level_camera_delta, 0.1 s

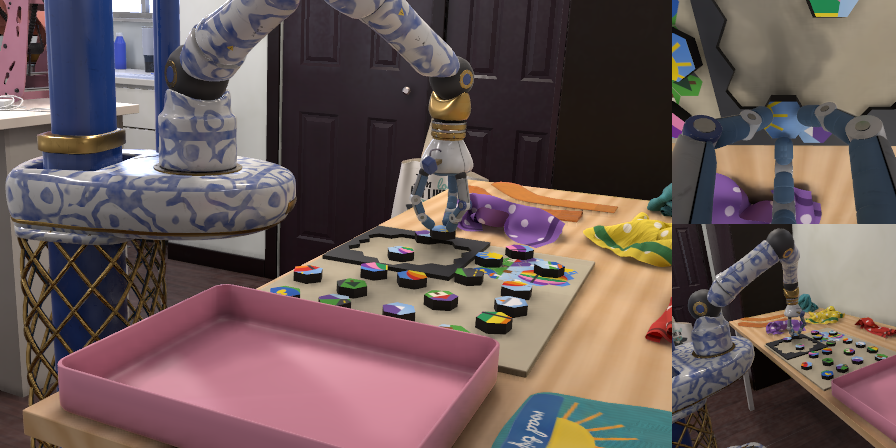R 201 326 1336, 1 100 0, -55 0 83, 27, tips 0 -20 146, 19 11 145, -19 11 145. Base. Camera 382, 1 24 97, 100 -3 0

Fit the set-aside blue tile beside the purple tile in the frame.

R500507500500500500485t500516492i479488488m521488488 B500500500
